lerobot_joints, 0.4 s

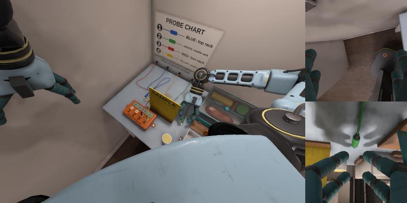R joints 66 85 -95 119 -60 80 -23, 237 -250 52, -53 49 -69, -68 -73 0, 20, tips 18 -18 131, 19 18 131, -19 18 131, -19 -17 131. L joints 146 39 -109 123 -55 107 0, 325 190 335, 7 42 -90, 30 -87 -39, 112, tips 19 66 131, 19 -66 131, -19 -66 131, -19 66 131. Torso joints 729. Base. Head -20 60. Camera 115 -24 553, 47 -17 -86, -34 -94 0
{"right_j1.pos": 66.0, "right_j2.pos": 84.6, "right_j3.pos": -94.7, "right_j4.pos": 119.0, "right_j5.pos": -60.3, "right_j6.pos": 80.0, "right_j7.pos": -23.5, "right_grip.pos": 17, "right_thumb_x.pos": 18.3, "right_thumb_y.pos": -18.1, "right_thumb_z.pos": 131.5, "right_index_x.pos": 18.6, "right_index_y.pos": 17.7, "right_index_z.pos": 130.9, "right_middle_x.pos": -18.6, "right_middle_y.pos": 17.6, "right_middle_z.pos": 131.1, "right_ring_x.pos": -18.6, "right_ring_y.pos": -17.1, "right_ring_z.pos": 131.1, "left_j1.pos": 146.1, "left_j2.pos": 38.5, "left_j3.pos": -109.3, "left_j4.pos": 122.9, "left_j5.pos": -55.3, "left_j6.pos": 107.4, "left_j7.pos": 0.1, "left_grip.pos": 100, "left_thumb_x.pos": 18.6, "left_thumb_y.pos": 66.1, "left_thumb_z.pos": 131.0, "left_index_x.pos": 18.6, "left_index_y.pos": -66.1, "left_index_z.pos": 131.0, "left_middle_x.pos": -18.6, "left_middle_y.pos": -66.1, "left_middle_z.pos": 131.0, "left_ring_x.pos": -18.6, "left_ring_y.pos": 66.1, "left_ring_z.pos": 131.0, "t1.pos": 729.4, "forward.pos": 0.0, "left.pos": 0.0, "turn_left.pos": 0.0, "pan.pos": -20.1, "tilt.pos": 59.8}

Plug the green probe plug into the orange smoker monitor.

{"right_j1.pos": 64.8, "right_j2.pos": 83.4, "right_j3.pos": -95.4, "right_j4.pos": 117.5, "right_j5.pos": -60.9, "right_j6.pos": 78.6, "right_j7.pos": -24.5, "right_grip.pos": 17, "right_thumb_x.pos": 18.3, "right_thumb_y.pos": -18.8, "right_thumb_z.pos": 131.0, "right_index_x.pos": 18.6, "right_index_y.pos": 17.5, "right_index_z.pos": 130.9, "right_middle_x.pos": -18.6, "right_middle_y.pos": 16.9, "right_middle_z.pos": 130.9, "right_ring_x.pos": -18.6, "right_ring_y.pos": -16.8, "right_ring_z.pos": 130.9, "left_j1.pos": 146.1, "left_j2.pos": 38.5, "left_j3.pos": -109.3, "left_j4.pos": 122.9, "left_j5.pos": -55.3, "left_j6.pos": 107.4, "left_j7.pos": 0.1, "left_grip.pos": 100, "left_thumb_x.pos": 18.6, "left_thumb_y.pos": 66.1, "left_thumb_z.pos": 131.0, "left_index_x.pos": 18.6, "left_index_y.pos": -66.1, "left_index_z.pos": 131.0, "left_middle_x.pos": -18.6, "left_middle_y.pos": -66.1, "left_middle_z.pos": 131.0, "left_ring_x.pos": -18.6, "left_ring_y.pos": 66.1, "left_ring_z.pos": 131.0, "t1.pos": 729.4, "forward.pos": -0.1, "left.pos": 0.0, "turn_left.pos": 0.0, "pan.pos": -20.1, "tilt.pos": 59.8}
